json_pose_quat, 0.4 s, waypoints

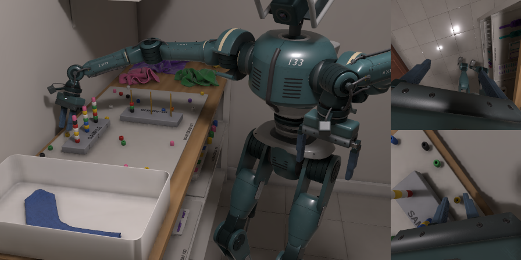R 451 -703 57, 39 3 -92, 8 -100 0, 33. L 428 311 278, 0 0 -100, 0 -100 0, 110. Base. Camera 1280 626 805, -69 -57 -46, -64 77 1
{"right": {"position": [0.451, -0.703, 0.057], "rotation": [0.008, -0.980, -0.037, -0.197], "gripper": 0.033}, "left": {"position": [0.428, 0.311, 0.278], "rotation": [0.000, -1.000, 0.000, 0.000], "gripper": 0.110}, "base": [0.000, 0.000, 0.000]}

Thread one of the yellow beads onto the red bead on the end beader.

{"right": {"position": [0.451, -0.704, 0.029], "rotation": [0.008, -0.980, -0.038, -0.196], "gripper": 0.007}}
